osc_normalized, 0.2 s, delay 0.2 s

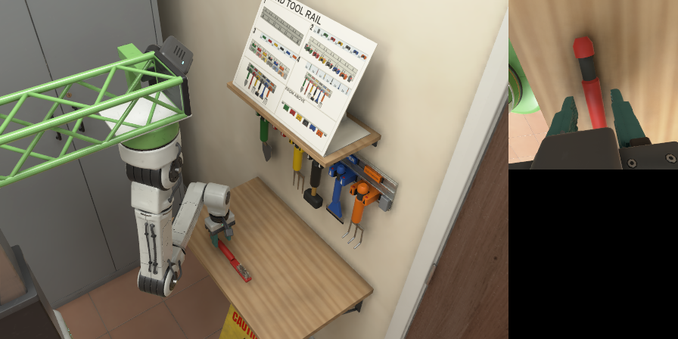R 558 119 49, 0 0 -100, 100 2 0, 43. Base. Camera 54 -841 1375, 41 61 -68, 83 -56 0

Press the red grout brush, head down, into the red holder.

[0.000, -0.001, -0.077, 0.000, 0.000, 0.000, 0.19, 0.000, 0.000, 0.000]
